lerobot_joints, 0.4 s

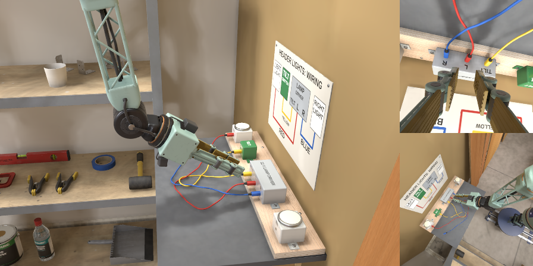R joints -23 51 121 18 -48 -3, 901 292 114, 82 10 -56, -13 99 0, 32. Torso joints 221. Camera 694 -598 689, 11 88 -46, 99 -12 0
{"j1.pos": -23.4, "j2.pos": 51.2, "j3.pos": 120.5, "j4.pos": 18.1, "j5.pos": -48.0, "j6.pos": -3.3, "grip.pos": 18, "t1.pos": 221.1}

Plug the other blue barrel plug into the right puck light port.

{"j1.pos": -26.0, "j2.pos": 51.5, "j3.pos": 120.0, "j4.pos": 3.7, "j5.pos": -47.2, "j6.pos": -0.6, "grip.pos": 18, "t1.pos": 220.9}
